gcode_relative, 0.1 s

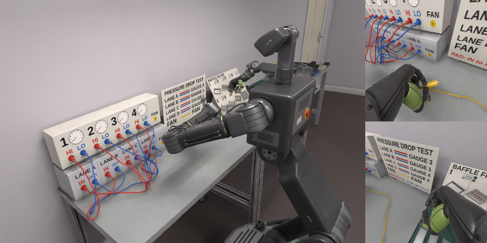R 481 -397 202, -9 50 -86, 98 18 0, 4, tips 18 33 106, 18 61 108, 6 43 74, -10 40 66, -22 39 59. L 451 59 99, 27 -38 -88, -61 -78 15, 0, tips 17 -39 105, 19 -55 107, 7 -45 63, -10 -43 55, -22 -42 51. Base. Camera -333 972 738, 62 -66 -42, -74 -66 -6

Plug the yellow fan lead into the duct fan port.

T1 G91 G1 X0.0 Y0.0 Z0.0 A0.0 B0.0 C0.0 S4.2
T2 G91 G1 X9.3 Y15.4 Z-8.9 A-0.8 B0.2 C5.5 S0.0
T2 M100 (thumb) -0.2 4.1 2.0
T2 M100 (index) -1.0 -4.0 2.0
T2 M100 (middle) 0.0 -1.0 -0.9
